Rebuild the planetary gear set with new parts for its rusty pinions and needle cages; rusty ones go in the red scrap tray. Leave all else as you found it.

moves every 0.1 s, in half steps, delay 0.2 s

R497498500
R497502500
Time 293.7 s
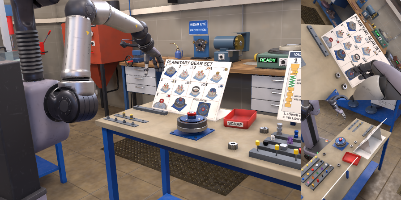C514 R500551564500600500554500584081t513490603i518589604m503590605r489590602e448490483

R492510497498498503500
R486526489493496509500e522500492
R475542480485492516500e541500484
R462558470480490522500e558502474
R451568462476486524500e573506468
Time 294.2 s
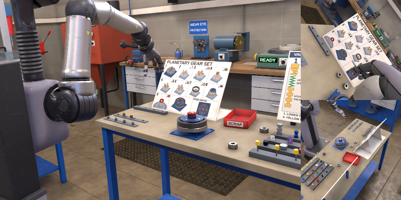C514 R499553563498600499553502585081t513490603i518589604m503590605r489590602e449490483

R442570454475482526500e585514460
R435566447475476526500e597522454
R433558443474474523500e605532447
R437546441479472517500e608542443
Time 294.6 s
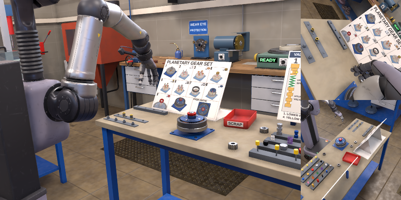C514 R491564557485598485545520587081t513490603i518589604m503590605r489590602e461491478

R446532445485472509500e609554438
R460516451496474502500e606564433
R475502457504478495500e599574432
R489492466513484490500e589582432
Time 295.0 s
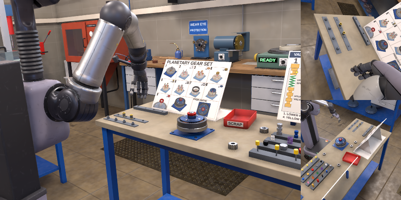C514 R481573546478593469528536589081t513490603i518589604m503590605r489590602e478497469

R504482475521492483500e577586434
R515474484528498481500e565588437
R524466488532506479500e551584441
R527464491532510482500e541578448
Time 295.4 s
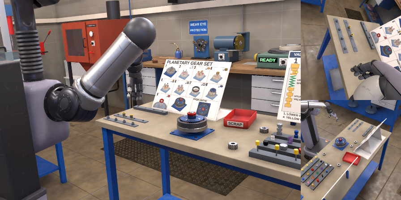C514 R478572540486595473519530593081t513490603i518589604m503590605r489590602e494510457

R529466492528512484500e529564457
R527470495525512487500e520552465
R521478496519510489500e513538477
R511486499
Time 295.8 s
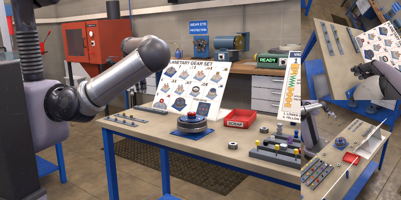C514 R483567538496600491526510596081t513490603i518589604m503590605r489590602e502524448

hold
hold
hold
hold
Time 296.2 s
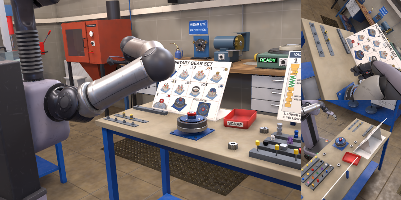C514 R486564538500600500530500595081t513490603i518589604m503590605r489590602e504528445

hold
R497498500
R496498502
hold
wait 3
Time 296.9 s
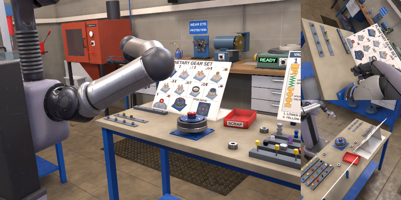C514 R486564538500600500530500595081t513490603i518589604m503590605r489590602e504528445

B505499497
B516496492
B530492486
B542488481
B551485477
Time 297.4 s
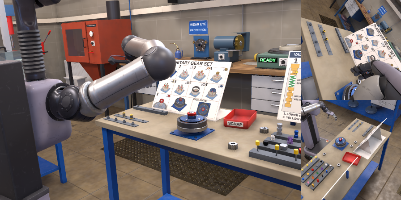C514 R490563539501600500532500595081t513490603i518589604m503590605r489590602e505528446

B557484474
B559483472
B557484473
B552485476
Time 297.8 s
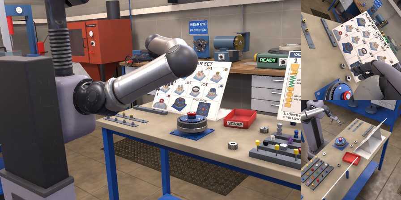C514 R513564549500600500539500592081t513490603i518589604m503590605r489590602e520528453

B544487479
B534490484
B521495490
hold
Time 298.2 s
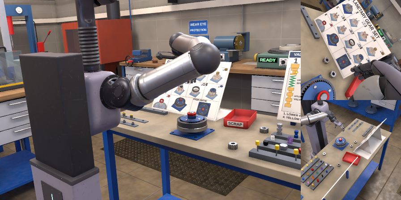C514 R536564555500600499545501589081t513490603i518589604m503590605r489590602e537528460

hold
hold
hold
hold
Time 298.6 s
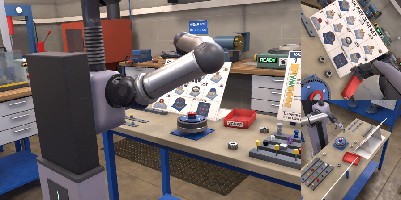C514 R538563556500600500546500589081t513490603i518589604m503590605r489590602e540528461

hold
hold
hold
R499504502
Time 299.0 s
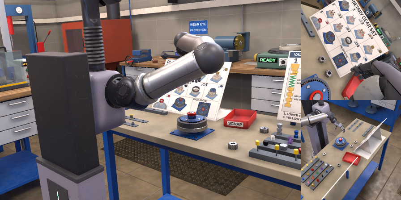C514 R539564556500600499546500589081t513490603i518589604m503590605r489590602e540528461

R499518502e500520500
R497536501e500538500
R497554501e501554498
R497562501e501558498
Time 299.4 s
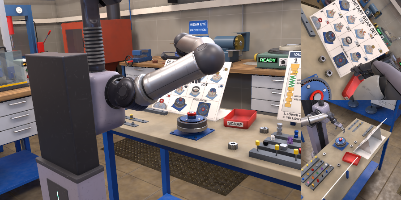C514 R539566556500600500546500589081t513490603i518589604m503590605r489590602e540529461

R499562502e501558498
R499558502e501556498
R499548502e500552500
R497532501e498544499
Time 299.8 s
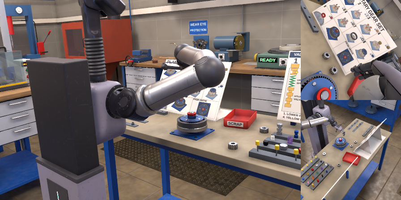C514 R539576556500600500546500589081t513490603i518589604m503590605r489590602e541538461

hold
hold
hold
hold
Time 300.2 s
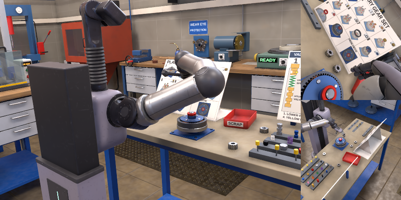C514 R539581556500600500546500589081t513490603i518589604m503590605r489590602e540546461

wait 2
Ri501500500r500493501
Rm501500500r500468497
Ri502500500m502500500r501447475
Rr502455458
Rr501478462
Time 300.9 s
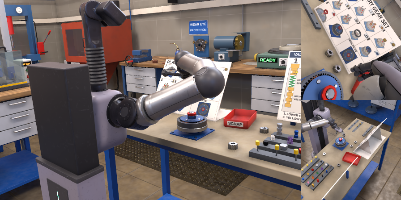C514 R539581556500600500546500589081t513490603i518589604m504590605r489578603e540546461

Rr501495480
Rr501499493
Rr500500495
R500508500t500508501i500489501m500492500r500501496
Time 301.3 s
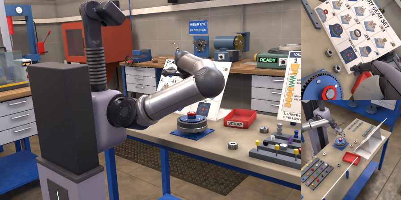C514 R539581556500600500546500589081t513489603i520589604m505590605r491533561e540546461

R503520499t500512501i500485501m500488500e510520499
R503534499t500512501i500487500m500488500e513528498
R503542499t500512500i500491500m500488500e513530498
R500546500t500505500m500495500
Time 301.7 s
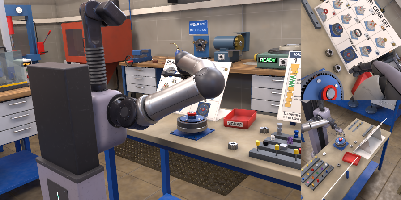C514 R539583556500600500546500589072t513496604i520579606m505583605r491534556e541547461

R500548500t500505500m500495500
R497546501t500504500i500498500m500498500
R499544502t500513499i500494499m500494499r500500498
R499534502t500503500i500499500m500498500r500500499
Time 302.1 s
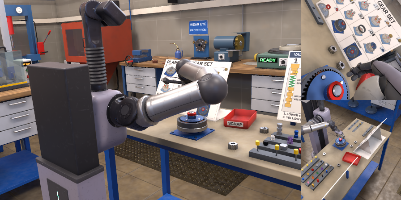C514 R539590556500600499546501589053t513506605i520570606m505573605r492534556e543551461

Rt500498500i500502500r500500501
Rr500500501
R498500499
hold
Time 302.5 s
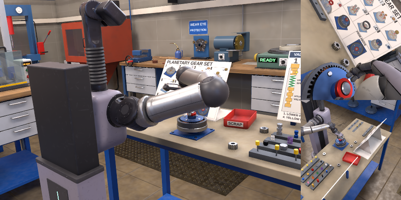C514 R540597556500600499546501589044t513512604i520568605m505569605r492534555e543553461

hold
Rt500505500i500496500m500496500
Rt500506500i500495500m500495500
Ri500495500m500495500
Rt500504500i500495500m500495500
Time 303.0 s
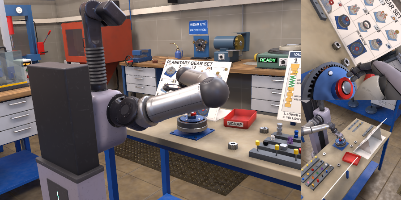C514 R540597556500600500546500589047t513510605i520569605m505569605r492534555e543553461

Rt500504500i500495500m500495500
Rt500504500i500495500m500495500
Rt500499500i500499500m500499500
Rt501511498i499495499m500495498r500500499
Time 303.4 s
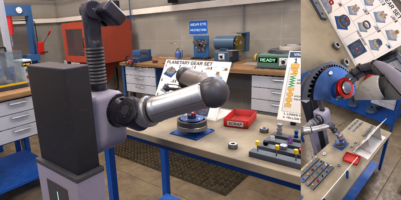C514 R540597556500600500546500589035t513515605i520563605m505562605r492534555e543553461

Rt502523494i499489497m500490496r500500497
Rt503531489i499485496m500486494
hold
R499494502t503530489i498484496m500485495r500500498
R498490504r500500498
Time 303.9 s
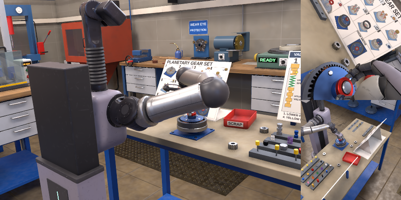C514 R540597555500600499546501589030t513518604i521561605m505560605r492534553e543553461

R498486504r500500498
R498480504
R497472501r500500498
R497474501
R499482502
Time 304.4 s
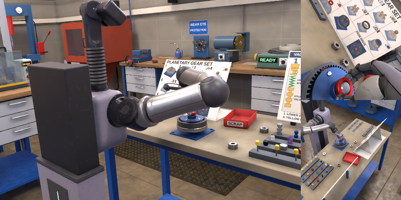C514 R540595556500600500546500589030t513518604i521560605m506560605r492534550e543553461

Rr500501498
hold
hold
R508494486t502527491i497486496m499486495r500501499
